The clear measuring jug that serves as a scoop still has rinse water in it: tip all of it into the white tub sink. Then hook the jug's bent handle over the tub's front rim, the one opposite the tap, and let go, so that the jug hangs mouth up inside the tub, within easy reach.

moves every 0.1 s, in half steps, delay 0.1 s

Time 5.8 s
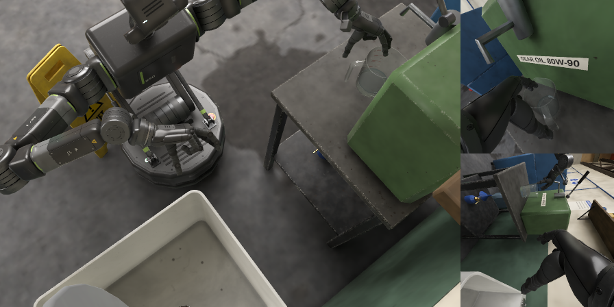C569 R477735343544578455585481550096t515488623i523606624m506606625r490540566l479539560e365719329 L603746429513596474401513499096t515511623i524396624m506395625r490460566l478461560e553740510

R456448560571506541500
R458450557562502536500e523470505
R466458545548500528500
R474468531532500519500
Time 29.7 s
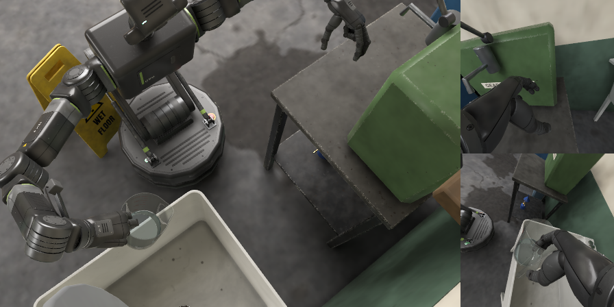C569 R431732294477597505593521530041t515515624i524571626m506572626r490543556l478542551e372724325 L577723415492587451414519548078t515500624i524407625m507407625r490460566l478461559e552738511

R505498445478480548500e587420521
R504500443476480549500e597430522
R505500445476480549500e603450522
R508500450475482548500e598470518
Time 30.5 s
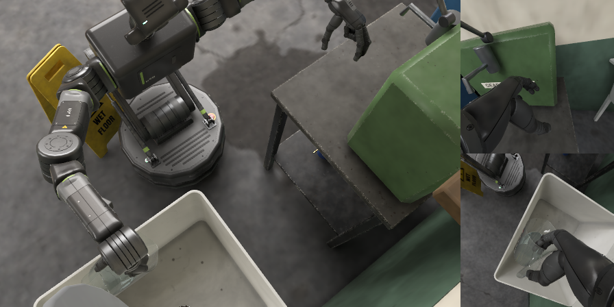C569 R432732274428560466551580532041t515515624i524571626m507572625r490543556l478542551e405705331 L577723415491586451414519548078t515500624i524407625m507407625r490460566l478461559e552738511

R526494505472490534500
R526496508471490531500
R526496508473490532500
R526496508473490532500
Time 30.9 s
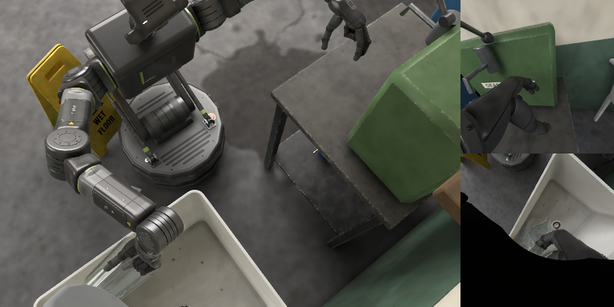C569 R437731274420535452530594518041t515515624i524571626m507572625r490543556l478542551e410703333 L577723416491586450414519548078t515500624i524407625m507407625r490460566l478461559e552738511

R526496508473490532500
R524496506471490531500e534492513
R523496505473490529500e536492514
R523496505474490531500
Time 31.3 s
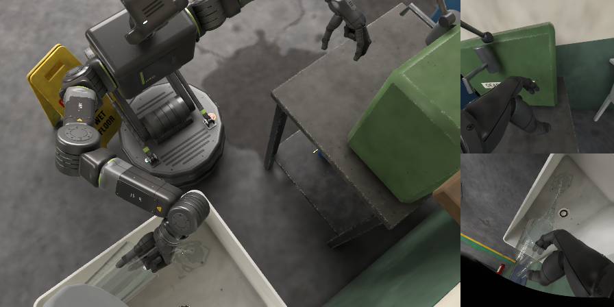C569 R443729274419507442508600501041t515514624i524570625m507571625r490543556l478542551e415702336 L577723416491586450414519548078t515500624i524407625m507407625r490460566l478461559e552738511

R520498505476492529500t504538489m499482493
R516500504477492528500
R511500502481494521500
R507498501488496513500
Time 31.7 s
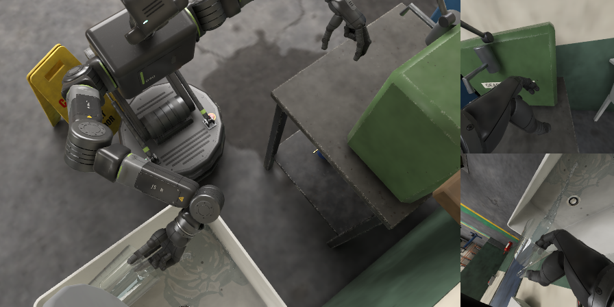C569 R447728275423484439490599486041t515514624i524570625m507571625r490543556l478542551e420702337 L577723415491586450414519548078t515500624i524407625m507407625r490460566l478461559e552738511

R504498501493498507500
hold
hold
hold
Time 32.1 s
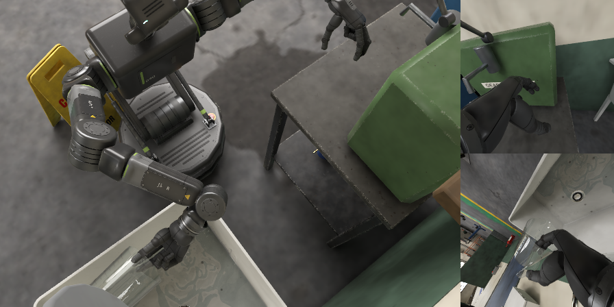C569 R448728275424479438487598483041t515514624i524570625m507571625r490543556l478542551e422703338 L577723416491586450414519548078t515500624i524407625m507407625r490460566l478461559e552738511

hold
hold
hold
hold
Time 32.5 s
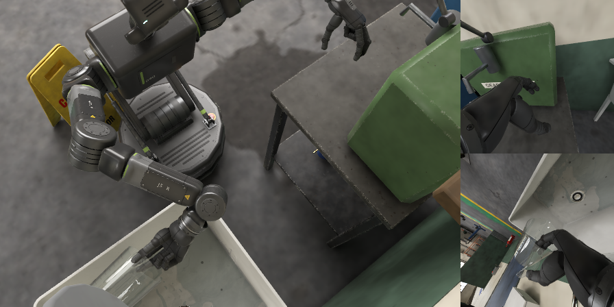C569 R448728275424480438487598483041t515514624i524570625m507571625r490543556l478542551e422703338 L577723416491586450414519548078t515500624i524407625m507407625r490460566l478461559e552738511

hold
hold
hold
hold
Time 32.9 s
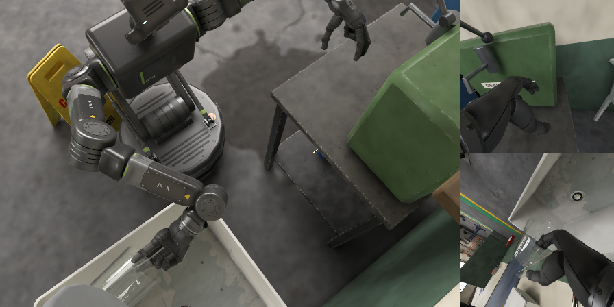C569 R448728275424480438487598483041t515514624i524570625m507571625r490543556l478542551e421703338 L577723416491586450414519548078t515500624i524407625m507407625r490460566l478461559e552738511

hold
hold
hold
hold
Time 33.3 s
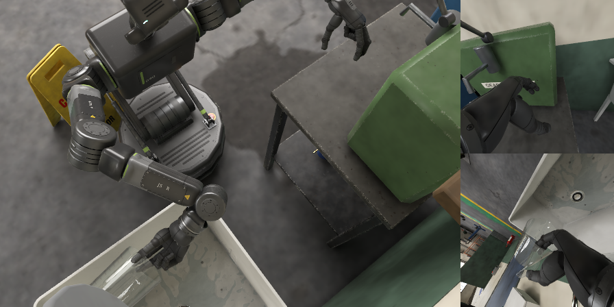C569 R448728275424480438487598483041t515514624i524570625m507571625r490543556l478542551e421703338 L577723416491586450414519548078t515500624i524407625m507407625r490460566l478461559e552738511

hold
hold
hold
hold
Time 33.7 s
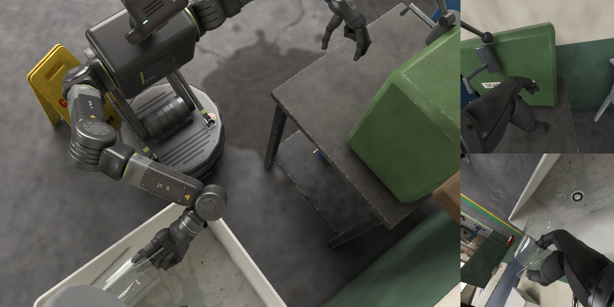C569 R448728275424480438487598483041t515514624i524570625m507571625r490543556l478542551e421703338 L577723416491586450414519548078t515500624i524407625m507407625r490460566l478461559e552738511

hold
hold
hold
hold
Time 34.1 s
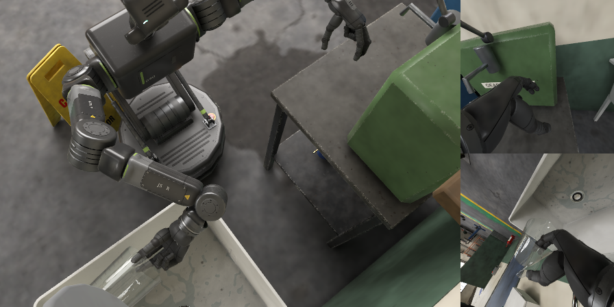C569 R448728275424480438487598483041t515514624i524570625m507571625r490543556l478542551e421703338 L577723416491586450414519548078t515500624i524407625m507407625r490460566l478461559e552738511

hold
hold
hold
hold
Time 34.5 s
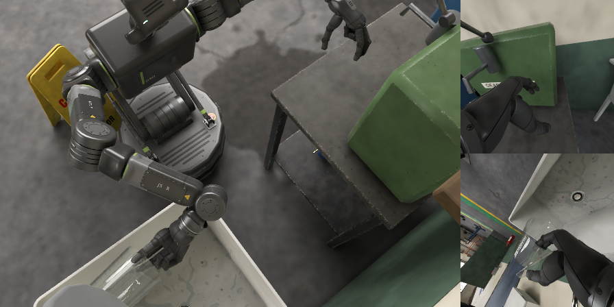C569 R448728275424480438487598483041t515514624i524570625m507571625r490543556l478542551e421703338 L577723416491586450414519548078t515500624i524407625m507407625r490460566l478461559e552738511

hold
hold
hold
hold
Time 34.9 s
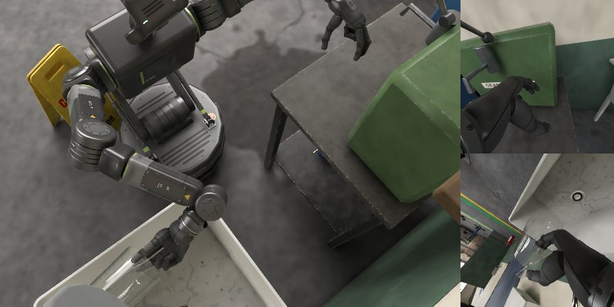C569 R448728275424480438487598483041t515514624i524570625m507571625r490543556l478542551e421703338 L577723416491586450414519548078t515500624i524407625m507407625r490460566l478461559e552738511

hold
hold
R493496502498502496500
R487494502498506490500
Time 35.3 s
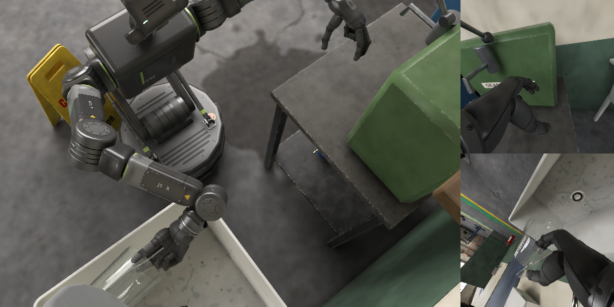C569 R448728275424480439488598483041t515514624i524570625m507571625r490543556l478542551e421703338 L577723416491586450414519548078t515500624i524407625m507407625r490460566l478461559e552738511

R479492502498512479500
R473492502497518468500
R465488503497524456500
R458486504497528448500
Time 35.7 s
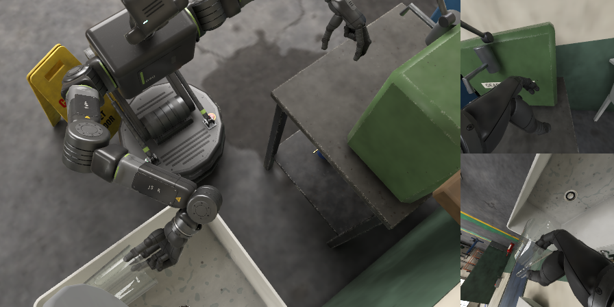C569 R443728276415496448506598482041t515514624i524570625m507571625r490543556l478542551e416702336 L577723416491586450414519548078t515500624i524407625m507407625r490460566l478461559e552738511

R455486504497530445500
R453486503498530443500
R452486505496530442500
R451486503496530442500
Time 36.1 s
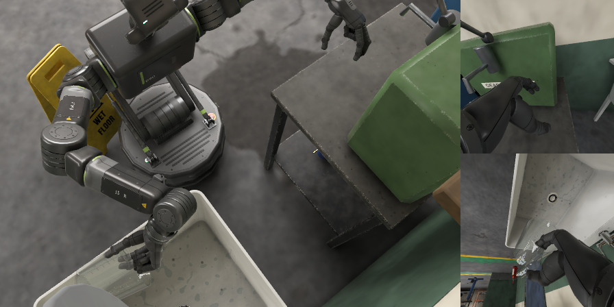C569 R434727277411530466539589476041t515514624i524570625m507571625r490543556l478542551e403700334 L577723416491586450414519548078t515500624i524407625m507407625r490460566l478461559e552738511

R449486505497530445500
R449488505497530445500
R454492506497530445500t505538489i497480494m499483494
R456498509496530442500
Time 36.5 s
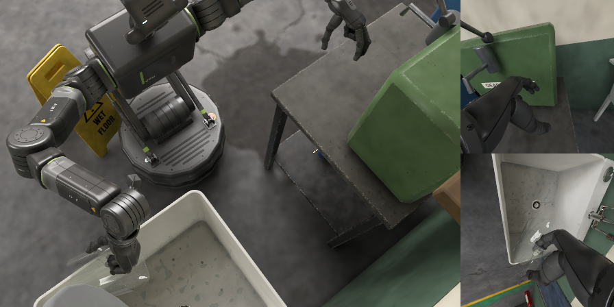C569 R426726279423562482563568464041t516514624i524570625m507571625r490543556l478542551e386701333 L577723416491586450414519548078t515500624i524407625m507407625r490460566l478461559e552738511

R462506511496530442500e403524505
R465514514498532443500e400534508
R472524515498530443500e401544509
R478530518498530443500e400558511
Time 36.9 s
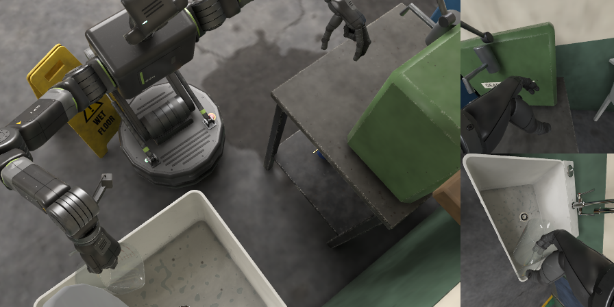C569 R420730281451587494575540448041t517514624i523571625m506571625r490543556l478542551e366707334 L577723415491586450414519548078t515500624i524407625m507407625r490460566l478461559e552738511

R479536519498530443500e401568515
R481536521498530443500e404584518
R478538521496530442500
R478536521497530445500
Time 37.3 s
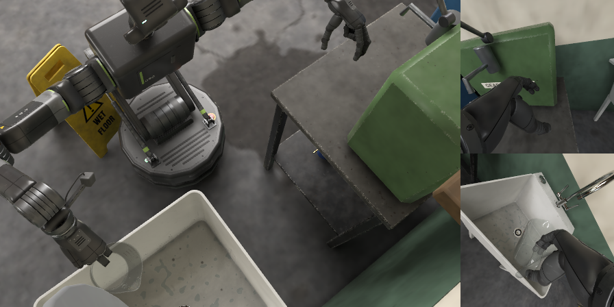C569 R418738285486599499573509432041t517514624i523571625m506571625r490543556l478542551e347723338 L577723415491586451414519548078t515500624i524407625m507407625r490460566l478461559e552738511

R479532519497528451500t502538489
R485528516497522459500
R491518513500516470500
R495510509499510480500
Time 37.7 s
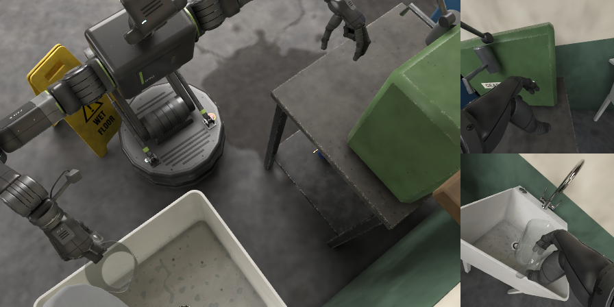C569 R416744288515599498560489421041t516514624i523571625m506571625r490543556l478542551e335736345 L577723415492586450414519548078t515500624i524407625m507407625r490460566l478461559e552738511

R497504506
R497500503
hold
hold
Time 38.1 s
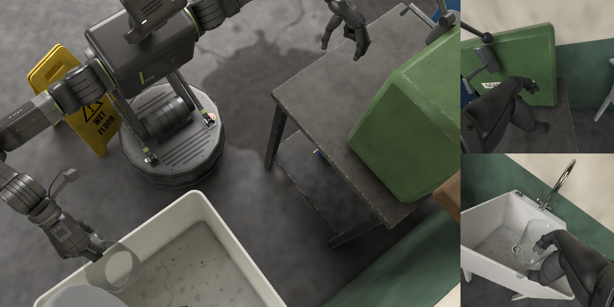C569 R416745288519598497558486420041t516514624i523571625m506571625r490543556l478542551e333738346 L577723415491586451414519548078t515500624i524407625m507407625r490460566l478461559e552738511

hold
Rt501538489
hold
R500496503
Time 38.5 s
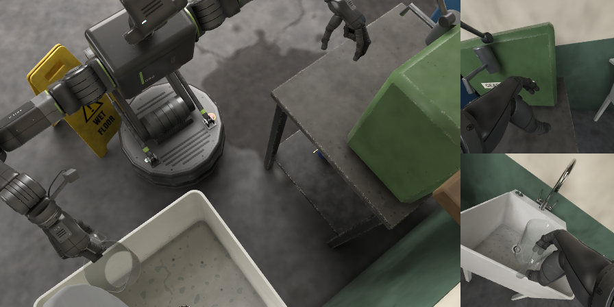C569 R416745288519598497558487420041t515514624i523570625m506571625r490543556l478542551e333738346 L577723415491586451414519548078t515500624i524407625m507407625r490460566l478461559e552738511

hold
hold
hold
R500504503
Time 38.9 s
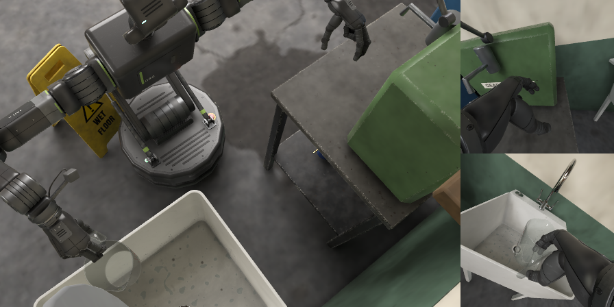C569 R416745289519598497558487420041t515514624i523570625m506571626r490543556l478542551e334738346 L577723415492586451414519548078t515500624i524407625m507407625r490460566l478461559e552738511

R500512503
R499524501
R499534501
R499544501
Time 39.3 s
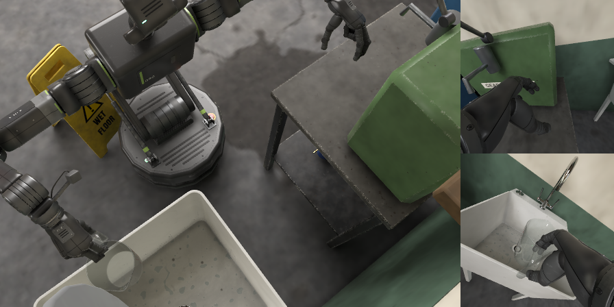C569 R416750289519598497558487420041t515514624i523570625m506571626r490543556l478542551e332740347 L577723415491586451414519548078t515500624i524407625m507407625r490460566l478461559e552738511

R500548503
R500554503
R500556500503500500500
R501558499504500501500
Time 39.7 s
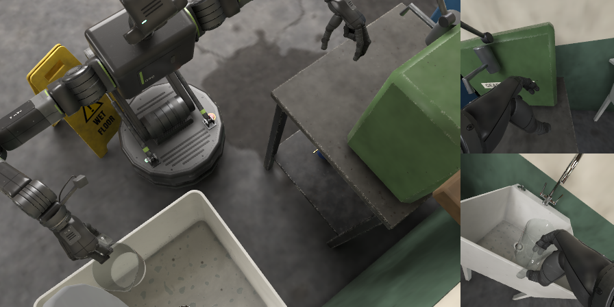C569 R416761289519598498558487420041t515514624i523570625m506571626r490543556l478542551e330743349 L577723415492586451414519548078t515500624i524407625m507407625r490460566l478461559e552738511

R503556497504500504500
R503556497506500505500
R503552497506500505500
R503544497506500503500
